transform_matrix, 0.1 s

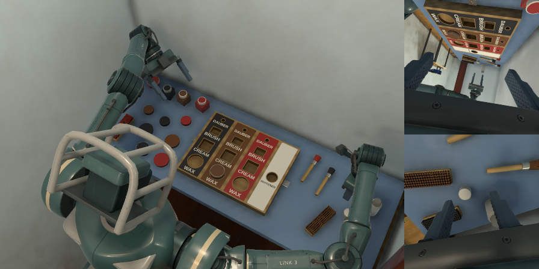R 508 -454 125, 0 1 -100, 99 -17 0, 54. L 540 206 200, -22 -75 -63, 97 -25 -5, 110. Base. Camera -171 -427 1369, 43 33 -84, 52 -85 -7
right matrix: 0.167 0.986 0.004 0.508 0.986 -0.167 0.009 -0.454 0.009 0.002 -1.000 0.125; gripper: 0.054
left matrix: 0.119 0.967 -0.225 0.540 0.617 -0.249 -0.746 0.206 -0.778 -0.050 -0.627 0.200; gripper: 0.110
base: 0.000 0.000 0.000

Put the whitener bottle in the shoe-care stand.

right matrix: 0.219 0.976 0.004 0.521 0.976 -0.219 0.000 -0.503 0.001 0.004 -1.000 0.128
left matrix: 0.119 0.967 -0.225 0.540 0.617 -0.249 -0.746 0.206 -0.778 -0.050 -0.627 0.199
